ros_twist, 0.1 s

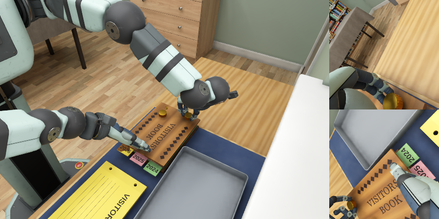R 435 178 145, 19 98 -3, 33 -9 -94, 25, tips 47 87 62, 22 121 81, 4 129 86, -15 121 82. L 493 337 70, -1 0 -100, 93 -38 -1, 20, tips 13 -24 103, 20 -58 105, 5 -56 105, -9 -36 47. Base. Camera 717 -154 595, -40 61 -68, 84 55 1

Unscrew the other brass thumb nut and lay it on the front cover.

right_twist: {linear: {x: 0.000, y: 0.000, z: 0.000}, angular: {x: 0.00, y: 0.00, z: 0.00}}
right_gripper: {position: 0.028}
right_thumb: {thumb_x: 0.000, thumb_y: 0.000, thumb_z: 0.000}
right_index: {index_x: 0.000, index_y: 0.000, index_z: 0.000}
right_middle: {middle_x: 0.004, middle_y: -0.001, middle_z: 0.016}
right_ring: {ring_x: 0.000, ring_y: 0.000, ring_z: 0.000}
left_twist: {linear: {x: 0.003, y: 0.003, z: 0.001}, angular: {x: 0.01, y: 0.01, z: -0.17}}
left_gripper: {position: 0.007}
left_thumb: {thumb_x: -0.009, thumb_y: 0.030, thumb_z: 0.005}
left_index: {index_x: 0.005, index_y: -0.037, index_z: 0.001}
left_middle: {middle_x: 0.000, middle_y: -0.026, middle_z: 0.005}
left_ring: {ring_x: 0.000, ring_y: 0.000, ring_z: 0.000}
cmd_vel: {linear: {x: 0.000, y: 0.000}, angular: {z: 0.00}}
